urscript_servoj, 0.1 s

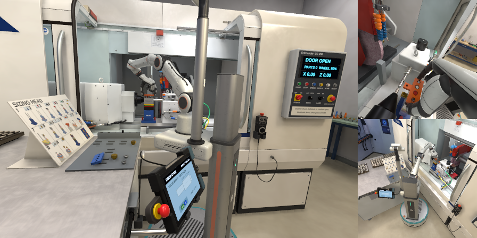R joints 17 42 52 -78 118 90, 666 -348 1169, 18 -21 -96, -79 -62 -1, 57, tips 21 13 177, 21 118 178, 9 64 89, -14 60 79, -31 60 72. Torso joints 582. Base. Camera -393 911 1273, 49 -85 -20, -86 -51 4
servoj([0.2904, 0.7363, 0.9094, -1.3591, 2.0614, 1.5770])
rq_move(148)
set_thumb([0.021, 0.013, 0.177])
set_index([0.021, 0.118, 0.178])
set_middle([0.009, 0.064, 0.089])
set_ring([-0.014, 0.060, 0.079])
set_little([-0.031, 0.060, 0.072])
set_torso([0.582])
set_base([0.000, 0.000, 0.0000])

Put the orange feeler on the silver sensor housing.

servoj([0.2896, 0.7362, 0.9215, -1.3504, 2.0476, 1.5921])
rq_move(177)
set_thumb([0.022, 0.032, 0.176])
set_index([0.022, 0.100, 0.177])
set_middle([0.009, 0.063, 0.090])
set_ring([-0.014, 0.060, 0.080])
set_little([-0.030, 0.059, 0.072])
set_base([0.000, 0.000, -0.0002])
